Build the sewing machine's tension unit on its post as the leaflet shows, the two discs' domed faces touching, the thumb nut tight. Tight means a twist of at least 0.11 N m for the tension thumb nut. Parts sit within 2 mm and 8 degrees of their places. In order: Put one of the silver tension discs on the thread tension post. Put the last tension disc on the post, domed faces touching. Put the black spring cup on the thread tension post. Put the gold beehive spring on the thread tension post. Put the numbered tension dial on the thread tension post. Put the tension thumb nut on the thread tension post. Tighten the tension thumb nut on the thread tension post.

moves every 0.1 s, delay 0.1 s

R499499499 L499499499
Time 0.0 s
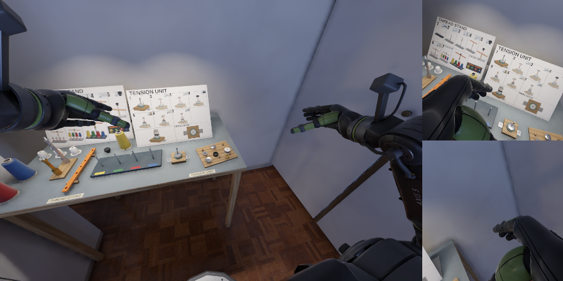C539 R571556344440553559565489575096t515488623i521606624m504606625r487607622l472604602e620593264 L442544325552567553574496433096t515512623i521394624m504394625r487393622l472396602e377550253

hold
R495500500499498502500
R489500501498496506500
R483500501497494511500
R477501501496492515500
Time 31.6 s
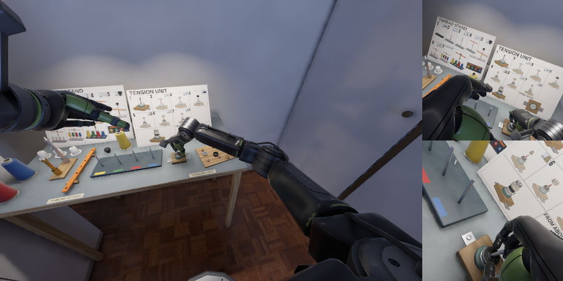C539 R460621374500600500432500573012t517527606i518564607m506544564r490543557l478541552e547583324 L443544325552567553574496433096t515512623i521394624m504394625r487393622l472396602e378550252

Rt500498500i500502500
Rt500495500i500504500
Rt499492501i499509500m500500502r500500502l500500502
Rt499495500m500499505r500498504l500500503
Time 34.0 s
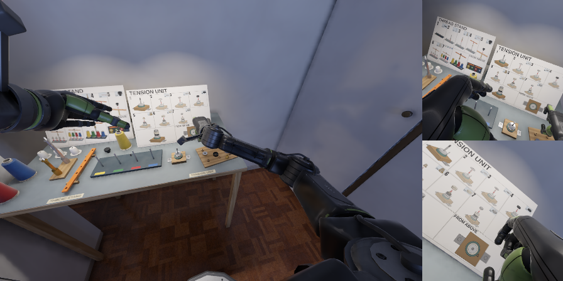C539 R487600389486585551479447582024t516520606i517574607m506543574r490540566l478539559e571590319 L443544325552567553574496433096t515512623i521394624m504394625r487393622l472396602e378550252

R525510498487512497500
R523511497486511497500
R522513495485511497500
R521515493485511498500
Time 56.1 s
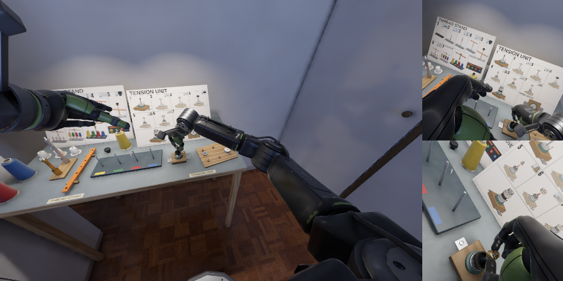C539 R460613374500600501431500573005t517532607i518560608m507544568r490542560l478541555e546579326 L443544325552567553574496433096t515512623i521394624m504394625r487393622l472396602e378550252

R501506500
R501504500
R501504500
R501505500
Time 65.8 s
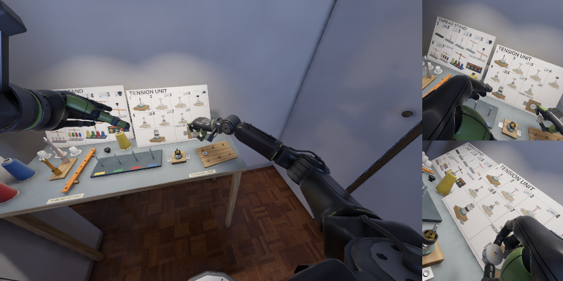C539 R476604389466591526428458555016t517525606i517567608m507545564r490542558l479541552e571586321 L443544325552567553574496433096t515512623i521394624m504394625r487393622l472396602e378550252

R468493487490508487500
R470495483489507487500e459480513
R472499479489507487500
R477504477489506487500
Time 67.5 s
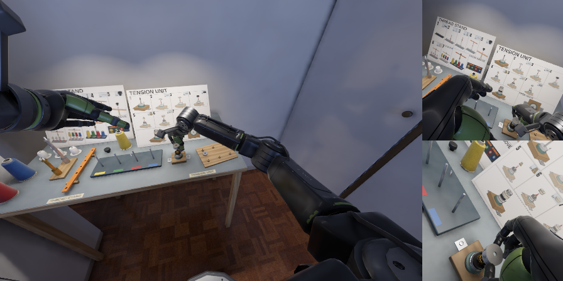C539 R460611374500600500432500573016t517525606i517567608m507545564r490542558l479541552e546579326 L443544325552567553574496433096t515512623i521394624m504394625r487393622l472396602e378550252

R501504500
R501504499
R501505499
R501505499
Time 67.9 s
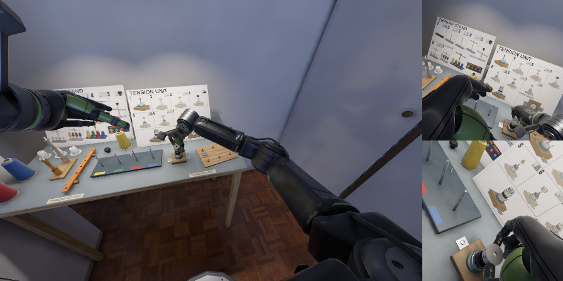C539 R460614374500600500432500573016t517525606i517567608m507545564r490542558l479541552e546580325 L443544325552567553574496433096t515512623i521394624m504394625r487393622l472396602e378550252

R501504499
R501504499
R501504500
R501504500
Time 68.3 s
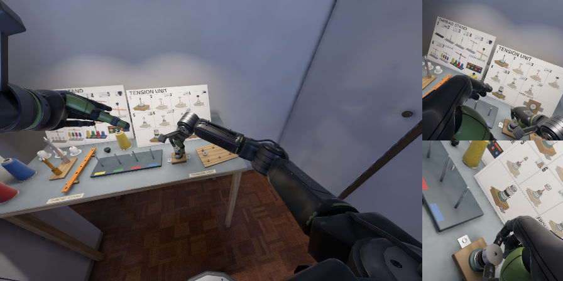C539 R460616374500600500432500573016t517525606i517567608m507545564r490542558l479541552e546581325 L443544325552567553574496433096t515512623i521394624m504394625r487393622l472396602e378550252

R501503499
R501503499
hold
hold
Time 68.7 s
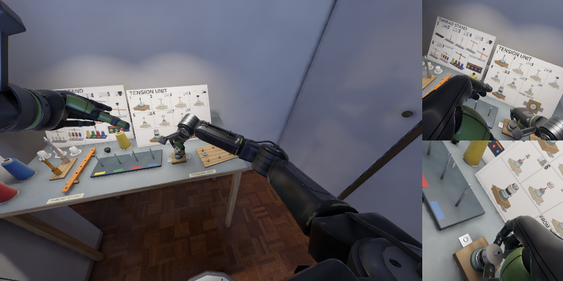C539 R460618374500600500432500573016t517525606i517567608m507545564r490542558l479541552e546582325 L443544325552567553574496433096t515512623i521394624m504394625r487393622l472396602e378550252

hold
Rt499501499i501495498
hold
hold
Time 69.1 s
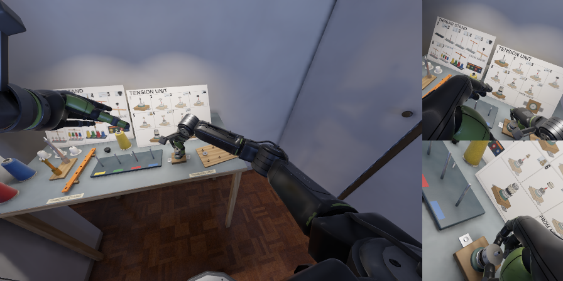C539 R460618374500600500432500573016t517525606i517567608m507545564r490542558l479541552e547582325 L443544325552567553574496433096t515512623i521394624m504394625r487393622l472396602e378550252

R502499500
hold
hold
Ri501496499
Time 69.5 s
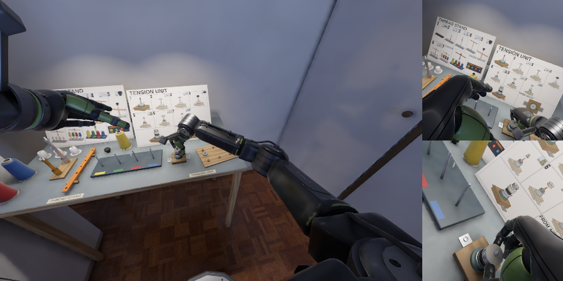C539 R460618374500600500432500573016t516525606i517567608m507545564r490542558l479541552e547582325 L443544325552567553574496433096t515512623i521394624m504394625r487393622l472396602e378550252

Rt500501500i500498500
Rt500499500i500501500
Rt499497501i499503500
R501499499t499495500i499505500
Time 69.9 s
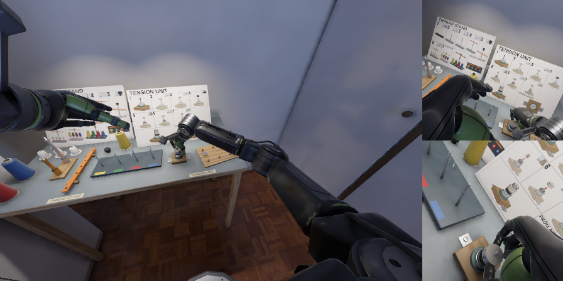C539 R461618374500600500432500573018t516524607i517568608m507545564r490542558l479541552e547582325 L443544325552567553574496433096t515512623i521394624m504394625r487393622l472396602e378550252

Rt498493500i499507500m500499504r500499502l500499502
Rt500497499i499505499m500499507r500499504l500499503
Rm500499507
R501498499m500500505
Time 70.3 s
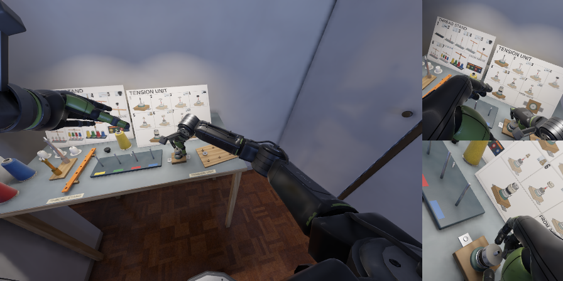C539 R460618374500600500432500573026t516519606i516575607m507543570r490541561l478540555e547582325 L443544325552567553574496433096t515512623i521394624m504394625r487393622l472396602e378550252

R501493500m500500503r500500502l500500502
R502486500r500500502
R503477499502499502500m500500501r500500502
R505472500505498504500r500500502l500500502
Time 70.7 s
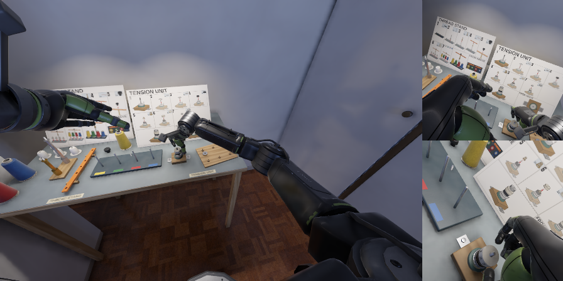C539 R461613374499600501431498573025t516519606i516575607m507543573r490541563l478540557e548580325 L443544325552567553574496433096t515512623i521394624m504394625r487393622l472396602e378550252

R515475501508497508500r500500502e528498501
R526482501510495511500r500500502
R535492502511494513500l501500501
R537500503511493513500
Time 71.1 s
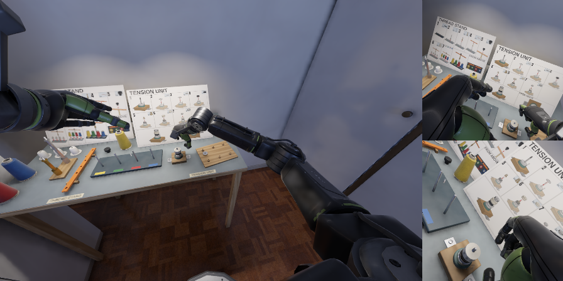C539 R470605376484598515428478566025t516519606i516575607m507543574r490541566l478540559e564582324 L443544325552567553574496433096t515512623i521394624m504394625r487393622l472396602e378550252

R538507504505491506500l501499501
R538512505499491498500
R534516506494492492500
R527519505490493488500
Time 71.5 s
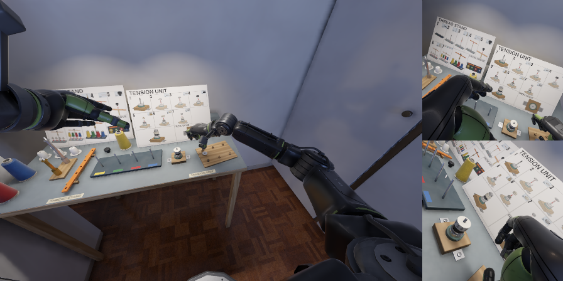C539 R485610378482597514421477557025t516519606i516575607m507543574r490541566l479539560e578583320 L443544325552567553574496433096t515512623i521394624m504394625r487393622l472396602e377550252

R520520504490494487500
R513522502491495487500
R507519501494497491500
R503514500497499495500
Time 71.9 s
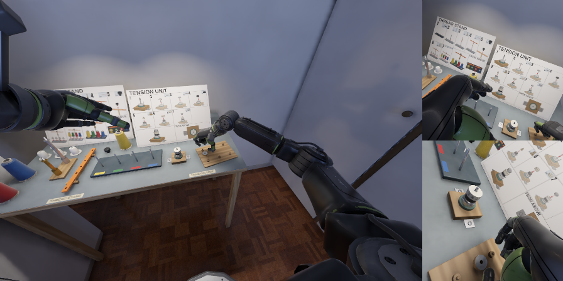C539 R492619379498600501415498552025t516519606i516575607m507543574r490541566l479539560e574581322 L443544325552567553574496433096t515512623i521394624m504394625r487393622l472396602e378550252

R502508499
hold
R500499499
hold
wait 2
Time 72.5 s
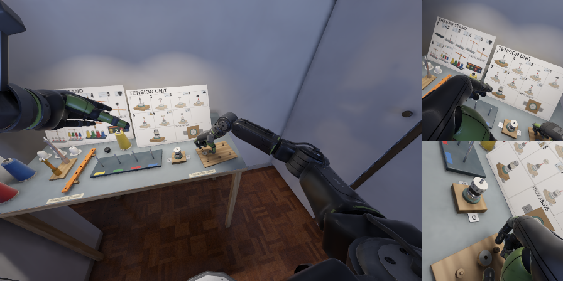C539 R493622379500600500415500552025t516519606i516575607m507543574r490541566l479539560e574582322 L443544325552567553574496433096t515512623i521394624m504394625r487393622l472396602e378550252

hold
R499498499
hold
R500499499
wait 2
R500504499i500499500
